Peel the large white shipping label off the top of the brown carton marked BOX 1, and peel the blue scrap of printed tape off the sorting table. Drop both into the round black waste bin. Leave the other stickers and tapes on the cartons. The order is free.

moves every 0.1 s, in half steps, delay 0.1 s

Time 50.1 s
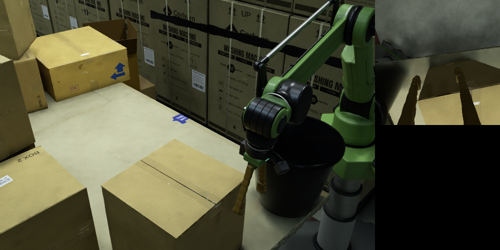C533 R538681435492599507434499425092e635597545

R438542448522498526500
R443542462518498525500
R454542477516498521504
R463542493513500517500
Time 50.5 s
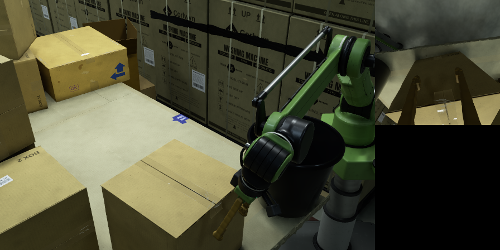C533 R525690425474594522435500424093e628615527

R472532506511500511500
R479516518
R482502523
R484498525500500502500
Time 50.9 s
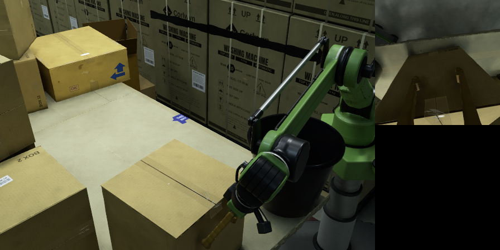C533 R519696427469591528435501424096e625621523

R484498525
R480498528
R478498530
R480500530
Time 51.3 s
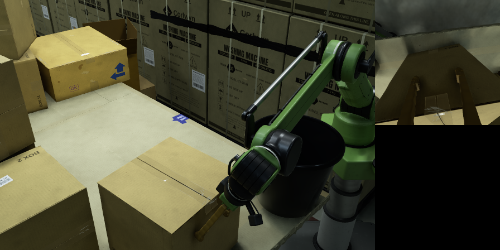C533 R514696433468591528435500424096e624619526

R480500528
R482498525
R487498519
R493498515
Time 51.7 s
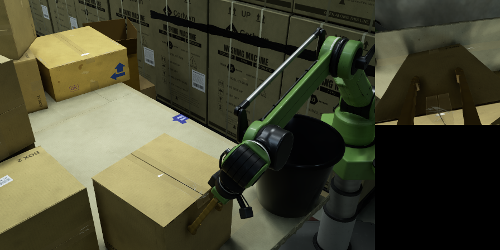C533 R510696438468591528435500424096e623617529

R497494508
R508484495
R517464487
R521438484
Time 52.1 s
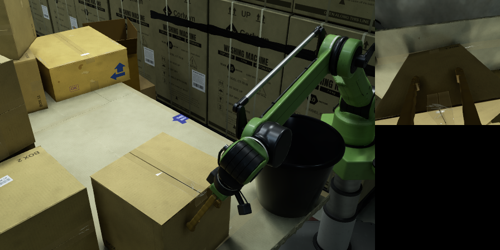C533 R510693438468591528435500424096e623616530

R517418487
R512404493
R508414497
R504452500
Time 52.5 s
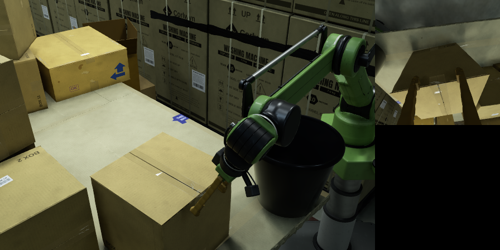C533 R512676436468591528435500424096e624615529

hold
hold
hold
R505478518
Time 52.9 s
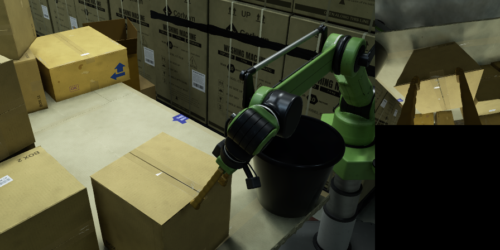C533 R512672436468591528435500424096e624615529

R509460539500502502500
R513458571498504502500
R515468591498504502500
R512476607500504502500
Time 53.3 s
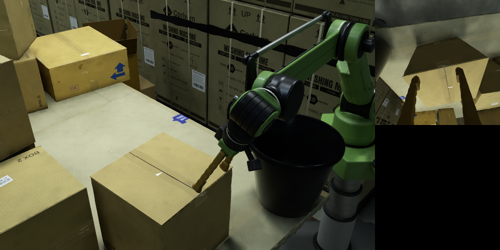C533 R514666447467590528434499425096e628607537

R512482615500504504500
R510492618502506504500
R511496622502506502500
R506502618500504502500
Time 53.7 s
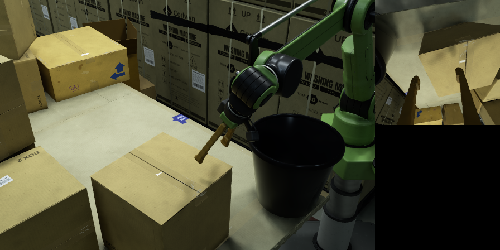C533 R516663473466590529431497427096e637591555

R507506620500504502500
R505510620502506502500
R500512618502506502500
R500514618502506502500
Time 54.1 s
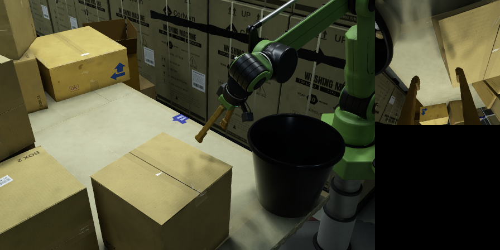C533 R516665499465589529429496430096e646581571

R500518618500506504500
R498522616
R496522617502504502500
R492524617502506502500
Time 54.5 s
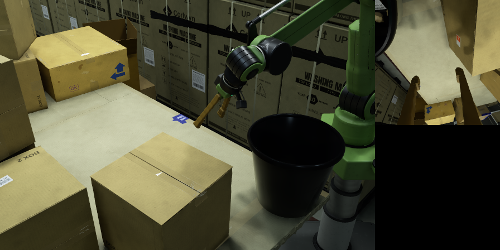C533 R515670526465589530427494432096e654576584

R492528615502506504500
R492528615502506504500
R490530615500506504500
R488534613
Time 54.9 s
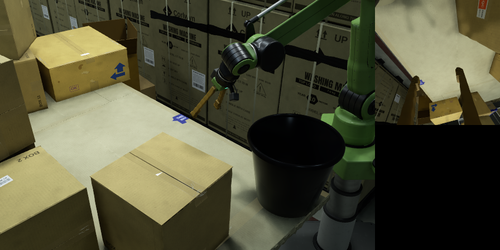C533 R513677551464588532424492435096e659574592

R486536613502504502500
R486536611502506504500
R484538609502506504500
R484540609502506504500
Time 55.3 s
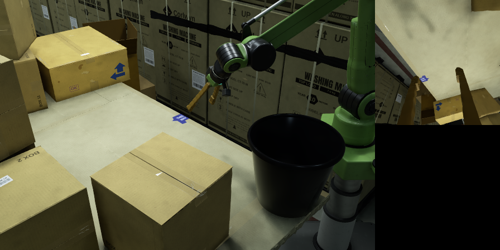C533 R509686576463587533422491438096e660573597

R482544608
R480544608500504504500
R478546608500506504500
R476548606502506502500
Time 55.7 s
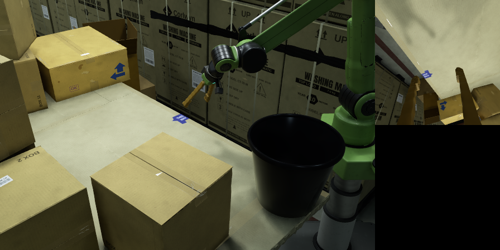C533 R505696600462586534421489440096e657574600

R473550604502506502500
R475552602500506504500
R475554600500504504500
R471558600502504504500
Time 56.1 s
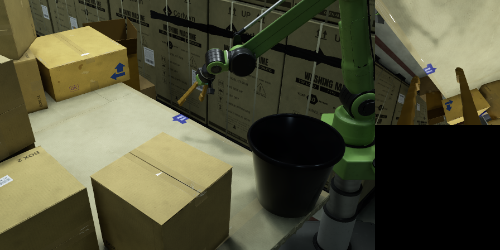C533 R499708623462586535419487443096e647576603

R469560598502506504500
R469562594
R469564592500504502500
R472562578500506502500
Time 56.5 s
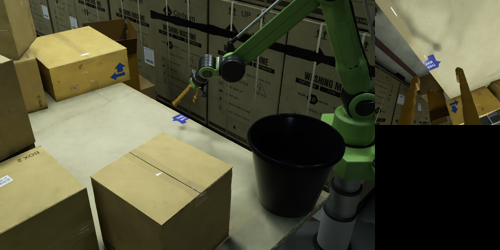C533 R492722645461585537417486446096e632582609

R478552560
R487540539502502502500
R492530525
R497518512
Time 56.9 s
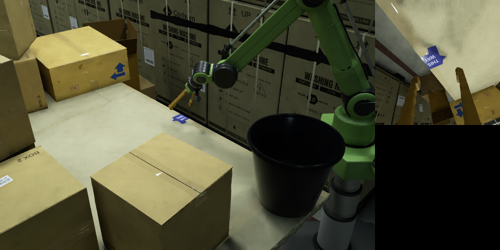C533 R487733657461584538416485448096e620588615

R500504504500502500500
hold
hold
R485522511
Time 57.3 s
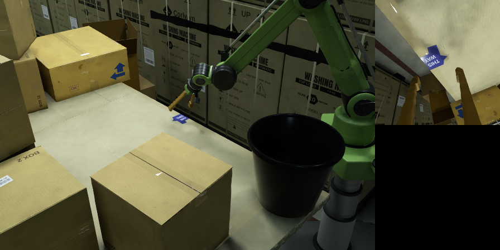C533 R487735658461584538416485448096e617590615

R468544522
R458554525500498500500
R465548521
R479534512
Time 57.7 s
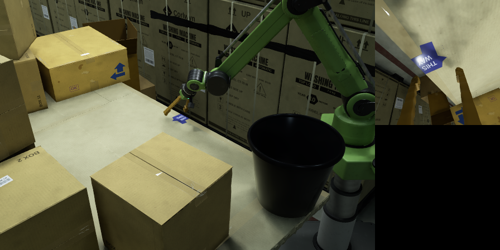C533 R480745662461584538416485448096e609596618

R490520501
hold
R502498498
hold
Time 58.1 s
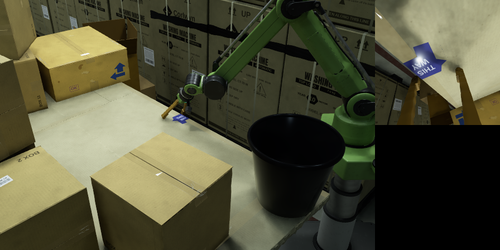C533 R477749663461584538416485448096e604600619

hold
hold
R500500500
R500502500
R500502500
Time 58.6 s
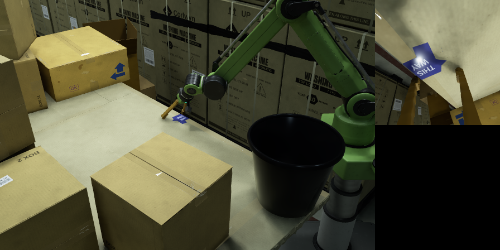C533 R477749663461584538416485448096e603600619

R502498500
hold
hold
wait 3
R500494500
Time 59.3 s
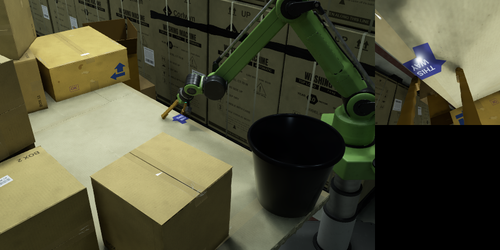C533 R477749663461584538416484448096e603600619

R500492500
R502494500
hold
hold
hold
